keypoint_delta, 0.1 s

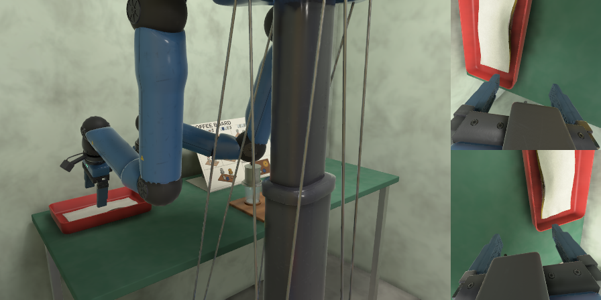R -281 408 1133, -19 95 25, -59 -32 74, 94. L -407 407 1037, -19 95 25, 59 31 -75, 94. Base. Camera 552, 0 26 97, 100 1 0

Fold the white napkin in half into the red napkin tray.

R525490477501500498502501499 L524490477501501499501501499 B500500500
